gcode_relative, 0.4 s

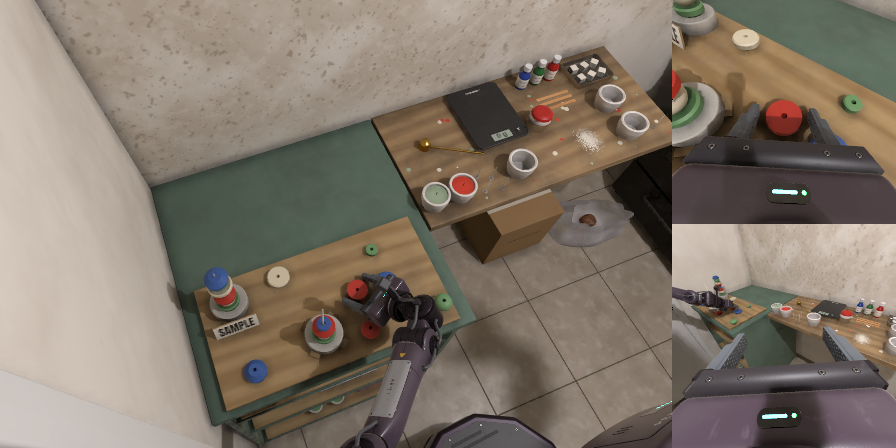R 313 -480 1127, 79 58 -22, 60 -80 2, 110. L 612 220 884, 71 37 -59, 46 -89 0, 70. Base. Camera 245 452 2033, 42 -20 -88, -42 -91 0

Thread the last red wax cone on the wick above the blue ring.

T2 G91 G1 X0.2 Y0.4 Z-1.5 A-0.3 B-0.1 C0.0 S16.9
